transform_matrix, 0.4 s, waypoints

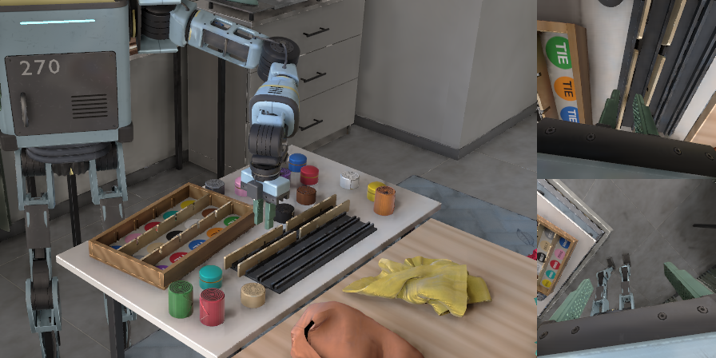R 385 -197 371, 0 0 -100, 0 -100 0, 110. L 477 425 77, 0 0 -100, 83 55 0, 22. Base. Camera 2035 0 1025, -86 24 -46, 25 97 3
right matrix: 1.000 0.001 0.002 0.385 0.001 -1.000 -0.002 -0.197 0.002 0.002 -1.000 0.371; gripper: 0.110
left matrix: -0.551 0.835 -0.001 0.477 0.835 0.551 0.005 0.425 0.005 0.002 -1.000 0.077; gripper: 0.022
base: 0.000 0.000 0.000

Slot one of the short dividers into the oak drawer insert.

right matrix: 1.000 0.001 0.001 0.385 0.001 -1.000 -0.002 -0.197 0.001 0.002 -1.000 0.371
left matrix: -0.565 0.825 0.004 0.495 0.825 0.565 -0.002 0.401 -0.004 0.002 -1.000 0.049
